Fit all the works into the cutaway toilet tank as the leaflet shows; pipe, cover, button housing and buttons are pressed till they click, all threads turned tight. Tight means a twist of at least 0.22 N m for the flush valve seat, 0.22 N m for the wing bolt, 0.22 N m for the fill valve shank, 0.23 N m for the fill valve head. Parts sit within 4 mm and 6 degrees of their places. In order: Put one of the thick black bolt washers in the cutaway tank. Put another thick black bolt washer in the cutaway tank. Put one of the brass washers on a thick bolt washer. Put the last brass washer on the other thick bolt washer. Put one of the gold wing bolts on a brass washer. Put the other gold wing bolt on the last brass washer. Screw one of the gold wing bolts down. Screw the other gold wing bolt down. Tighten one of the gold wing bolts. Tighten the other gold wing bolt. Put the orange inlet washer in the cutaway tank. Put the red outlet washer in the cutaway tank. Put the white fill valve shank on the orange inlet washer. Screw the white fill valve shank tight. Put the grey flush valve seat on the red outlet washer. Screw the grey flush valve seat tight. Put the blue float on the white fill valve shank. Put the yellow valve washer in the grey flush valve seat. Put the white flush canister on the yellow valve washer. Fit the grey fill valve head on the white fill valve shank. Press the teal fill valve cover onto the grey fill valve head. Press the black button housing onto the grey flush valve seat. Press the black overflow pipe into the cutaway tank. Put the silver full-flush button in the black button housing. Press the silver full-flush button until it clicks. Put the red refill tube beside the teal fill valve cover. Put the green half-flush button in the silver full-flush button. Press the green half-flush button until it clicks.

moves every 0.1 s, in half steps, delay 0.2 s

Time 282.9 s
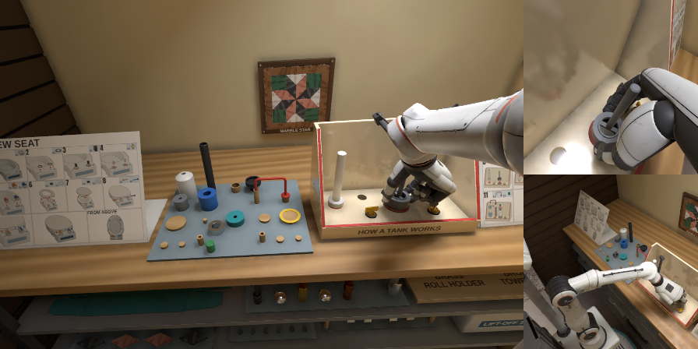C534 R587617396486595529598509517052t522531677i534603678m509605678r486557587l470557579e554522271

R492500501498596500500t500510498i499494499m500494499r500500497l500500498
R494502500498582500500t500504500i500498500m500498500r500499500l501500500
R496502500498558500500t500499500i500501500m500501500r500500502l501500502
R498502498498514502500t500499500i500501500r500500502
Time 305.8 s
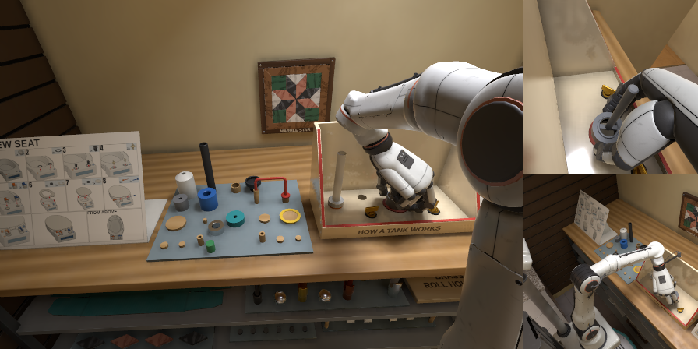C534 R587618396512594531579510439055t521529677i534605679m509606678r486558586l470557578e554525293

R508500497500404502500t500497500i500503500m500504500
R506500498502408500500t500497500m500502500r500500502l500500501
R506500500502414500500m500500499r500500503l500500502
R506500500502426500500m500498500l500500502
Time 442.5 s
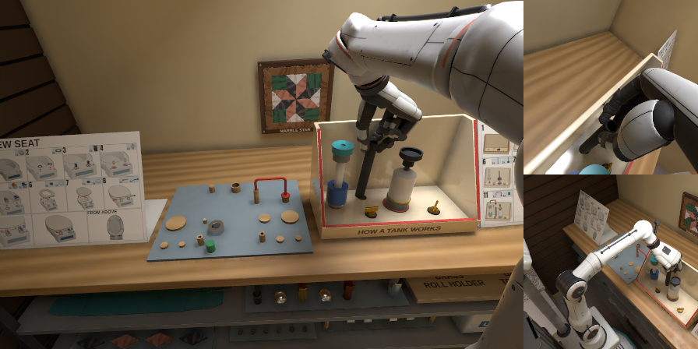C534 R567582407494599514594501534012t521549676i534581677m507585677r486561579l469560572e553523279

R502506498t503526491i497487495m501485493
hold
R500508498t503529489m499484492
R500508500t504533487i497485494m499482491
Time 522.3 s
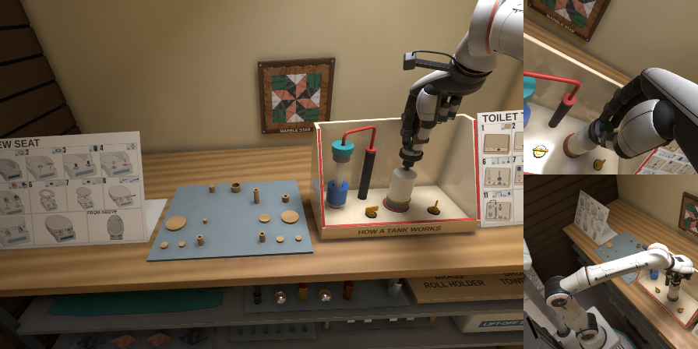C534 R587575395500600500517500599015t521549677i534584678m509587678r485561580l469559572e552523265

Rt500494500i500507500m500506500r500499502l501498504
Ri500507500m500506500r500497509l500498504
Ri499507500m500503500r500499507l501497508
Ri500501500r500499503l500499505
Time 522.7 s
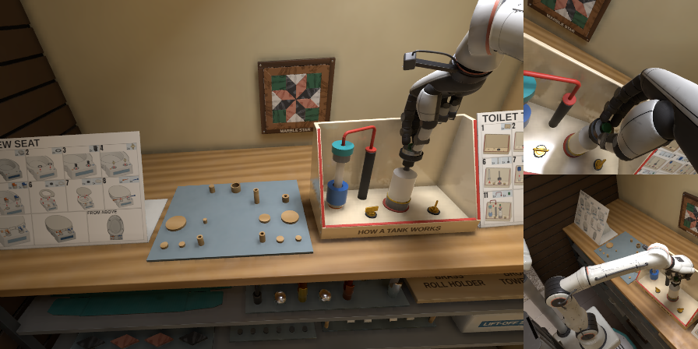C534 R587575395500600500517500599024t521544677i534589678m509592678r485560582l469558574e552523265

R500496500i500498500m500499500r500500503l500500504
R500486500m500498500l501500502
R500484498m500497500r500500503l501500502
R500490498r500500503l501500502
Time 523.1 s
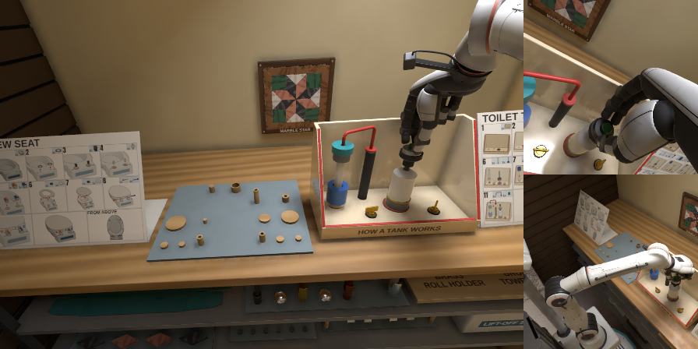C534 R587574395500600500517500599028t521543677i534591678m509593678r485558589l469557581e552522265

R503496494r500500503l501500502
R507498485
R510502477r500499502l501499501
R510504473
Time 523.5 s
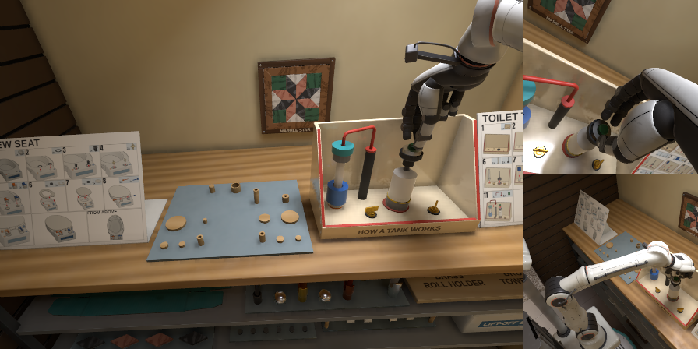C534 R588572394500600500517500599026t521542677i534590678m509591678r486558592l470556584e552523264

R508506479
R503506490
R502508498
hold
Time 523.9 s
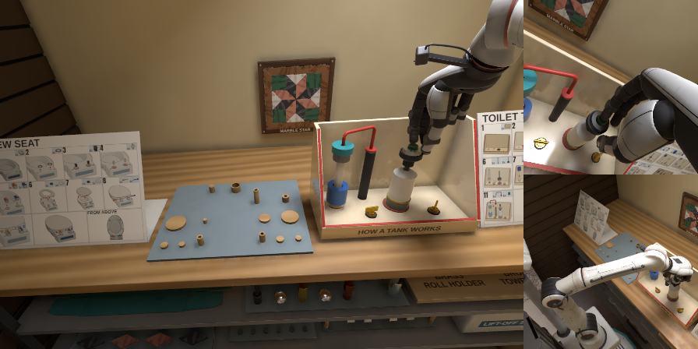C534 R589572390500600501517499599026t521542677i534590678m509590678r486557594l470555584e550523261

hold
hold
R500506500
R500512500
R500516498
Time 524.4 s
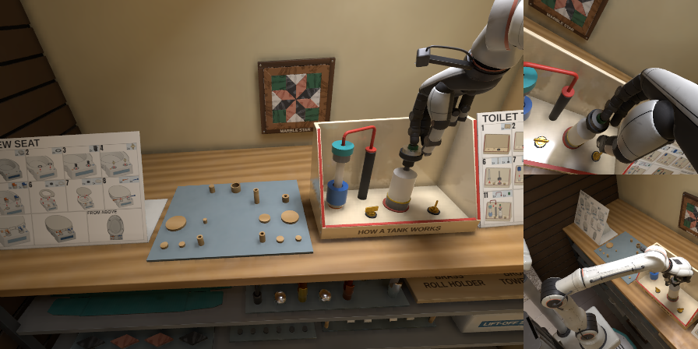C534 R589573389500600500517500599026t521542677i534590678m509590678r486557594l470555584e550523261

R500522498i500501501
R500526498
R502530498
R502532498i500503502
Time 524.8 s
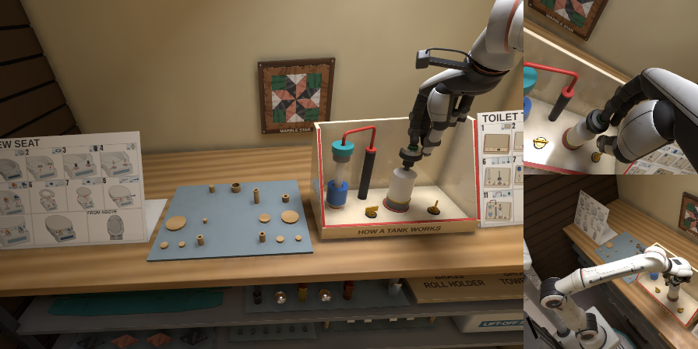C534 R589573390500600502517498599025t521542677i533588677m509590678r486557594l470555584e550523260

hold
Ri500504502
Ri501505502
hold
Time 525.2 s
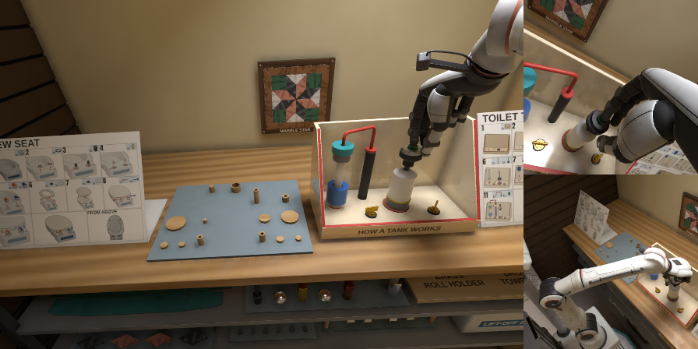C534 R589574390500600504517497599025t521543677i533588678m509590678r486557594l470555584e550523260

R500526496
R500520496i501506502
R500512498
R500504500i501506501
R500498500
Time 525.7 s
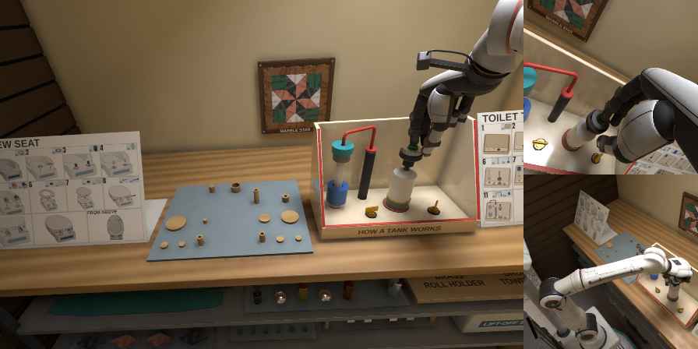C534 R589573390500600502517498599026t521543677i534590678m509590678r486557594l470555584e550523260

R500492500
R500484500i499500500
R502478498i499496499
R503472494t501495499i499501499m500505500
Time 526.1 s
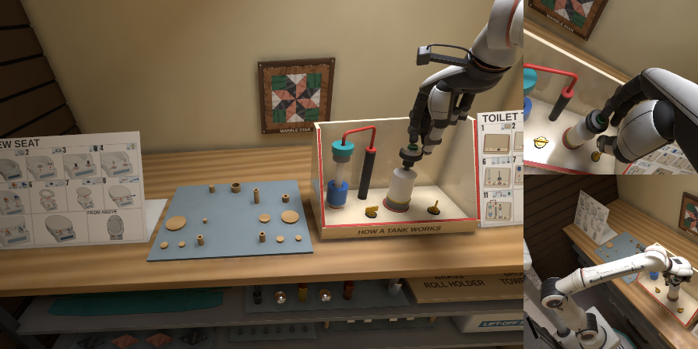C534 R589571389500600501517499599028t521543677i534595679m509590678r486557594l470555584e551523261

R507464487t501490499i500507499m500510500
R512456477t500485500i500514500m500515500
R519452464t500488500i500512500m500512500
R521454462
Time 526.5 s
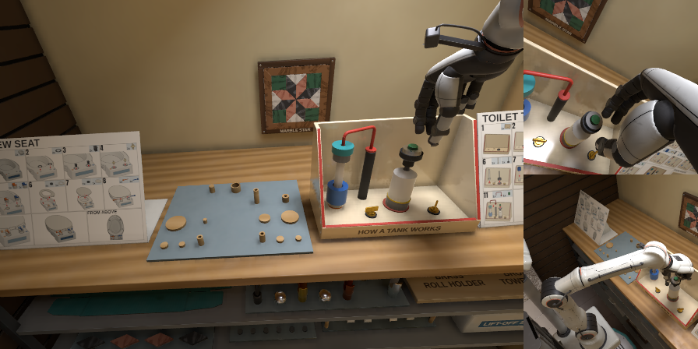C534 R591563387500600501517499599046t521533676i534600678m509601678r486557594l470555584e550523261

R518462470i500502500
R511474483
R505490492
R502500498
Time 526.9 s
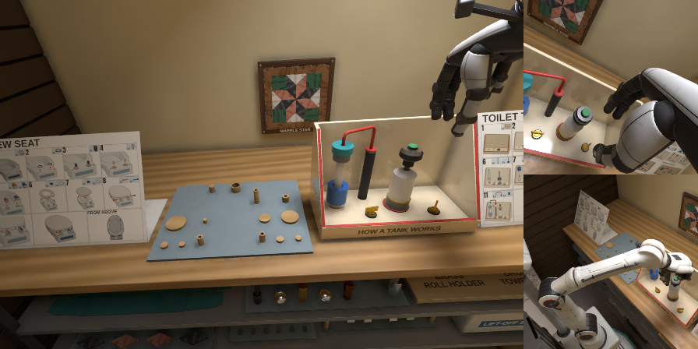C534 R594554380500600501517499599060t521526676i533607678m509607678r486557594l470555584e549523259

hold
hold
hold
hold
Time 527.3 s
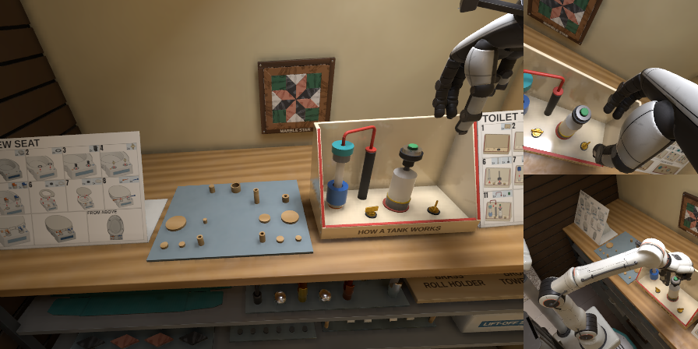C534 R595554380500600500517500599060t521526676i533607678m509607678r486557594l470555584e549523260

hold
hold
hold
hold
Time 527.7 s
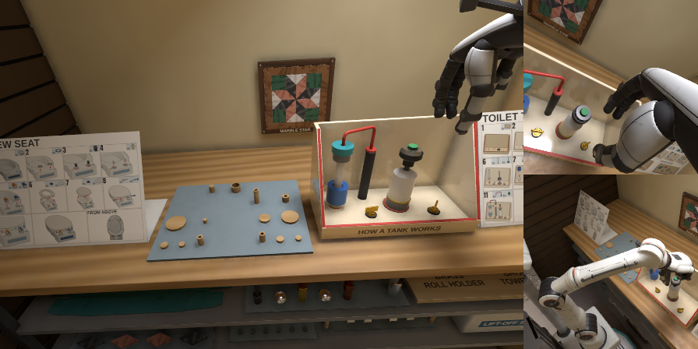C534 R595554380500600500517500599060t521526676i533607678m509607678r486557594l470555584e549523260

hold
hold
hold
hold
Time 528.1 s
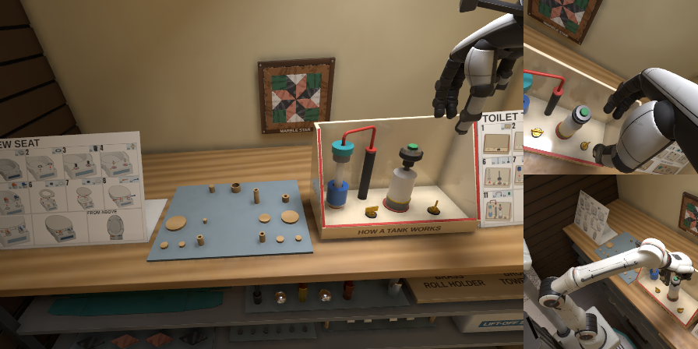C534 R595554380500600500517500599060t521526676i533607678m509607678r486557594l470555584e549523260

done
